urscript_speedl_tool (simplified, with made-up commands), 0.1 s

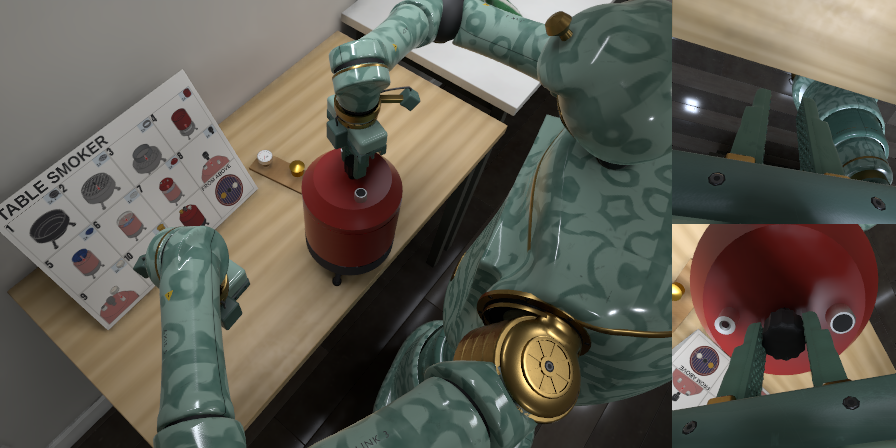R 37 702 542, 0 100 0, 48 0 -88, 30. L -166 739 266, 0 100 -1, 58 1 81, 22. Base. Camera 1812, 1 86 51, 100 -1 0

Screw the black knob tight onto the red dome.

right: speedl(in_tool([0.000, 0.000, 0.000, 0.00, 0.00, 0.00]), a=5)
right: rq_move(158)
left: speedl(in_tool([0.000, 0.000, 0.000, 0.00, 0.00, 0.00]), a=5)
left: rq_move(204)
set_base([0.000, 0.000, 0.00])
